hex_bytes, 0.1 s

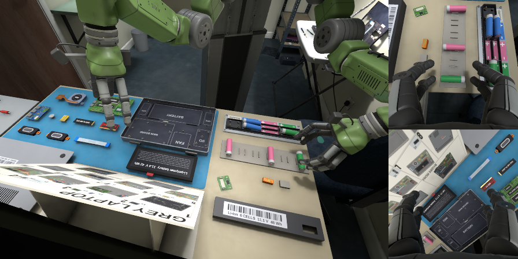R -209 310 337, -17 96 -21, -55 9 83, 126, tips 18 -74 147, 18 74 147, -18 74 147, -18 -74 147. L 334 452 298, -55 83 11, 20 0 98, 73, tips 18 45 146, 18 -45 147, -18 -45 147, -18 45 147. Base. Camera 1337, 0 76 64, 100 -1 0

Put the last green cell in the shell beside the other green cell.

8008008008008008000008008008008008008008008008008008008007DD7FD82E7F77FF80B6A7800800800800800800800800800800800800800800800
